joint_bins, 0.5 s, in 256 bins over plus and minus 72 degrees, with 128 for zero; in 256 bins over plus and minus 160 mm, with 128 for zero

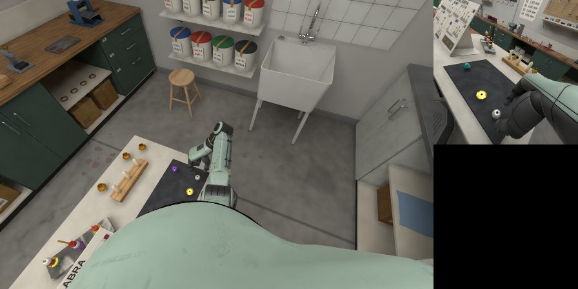R joints 24 27 59 36 -102 -89, 547 -81 70, -25 8 -97, 30 96 0, 22, tips 20 27 149, 20 85 151, 8 52 89, -13 49 79. Torso joints 841. Base. Camera 98 -23 953, 53 -18 -83, -32 -95 0

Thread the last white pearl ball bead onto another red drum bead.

127 128 117 127 138 122 50 128 128 128 128 128 128 128 128 128 128 128 128 128 128 128 128
